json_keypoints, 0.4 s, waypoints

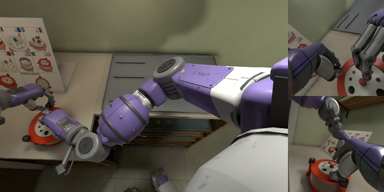R 413 180 79, 44 52 -73, 80 13 58, 35, tips 14 20 125, 24 70 126, 7 70 125, -10 40 66. L 517 181 64, 1 -2 -100, -59 81 -2, 10, tips 20 -34 124, 24 -58 125, 6 -61 125, -10 -43 55. Base. Head -29 60. Camera 128 -33 537, 44 -25 -86, -49 -87 0
{"right": {"points": [359.9, 118.1, 166.6, 391.1, 176.6, 62.9, 435.3, 183.7, 94.7], "thumb": [14.4, 20.0, 125.1], "index": [23.9, 70.1, 125.8], "middle": [6.5, 69.8, 125.2], "ring": [-10.1, 40.1, 66.0]}, "left": {"points": [515.8, 182.8, 184.0, 508.4, 193.1, 63.7, 526.1, 168.7, 64.3], "thumb": [19.6, -34.3, 123.7], "index": [23.8, -57.9, 124.9], "middle": [6.0, -61.0, 124.6], "ring": [-10.4, -43.5, 55.4]}, "base": [0.0, 0.0, 0.000], "head": [-0.510, 1.041]}

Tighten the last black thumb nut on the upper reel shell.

{"right": {"points": [361.0, 119.3, 160.2, 388.1, 176.7, 53.6, 439.0, 185.3, 89.8], "thumb": [11.4, 11.2, 125.1], "index": [24.5, 69.5, 126.0], "middle": [6.6, 68.9, 125.1], "ring": [-10.0, 40.1, 66.1]}, "left": {"points": [518.3, 183.4, 185.5, 509.3, 195.6, 65.3, 529.2, 167.7, 65.8], "thumb": [19.6, -31.9, 124.1], "index": [23.2, -60.2, 125.6], "middle": [5.5, -63.5, 124.9], "ring": [-10.3, -42.6, 56.1]}, "base": [0.1, 0.1, 0.000], "head": [-0.511, 1.040]}
